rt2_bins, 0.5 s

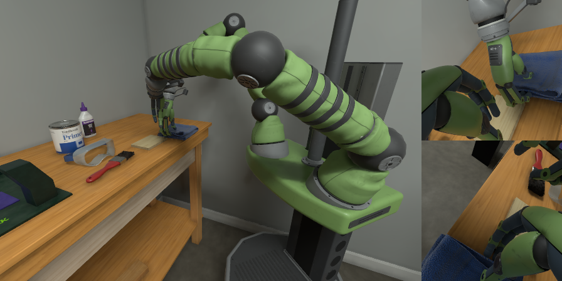R 457 -445 997, -20 -21 -96, 66 69 -30, 41, tips 15 13 147, 23 69 144, 6 69 143. L 533 -315 1086, 1 -10 -100, -7 99 -10, 41, tips 15 -12 146, 23 -69 144, 6 -69 144. Camera 639 517 1324, -35 -86 -37, -93 38 1

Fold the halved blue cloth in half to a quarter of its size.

0 126 126 181 128 128 128 166 128 128 128 128 128 128 128 128 128 128 128 128 128 128 128 166 128 128 128 128 128 128 128 128 128
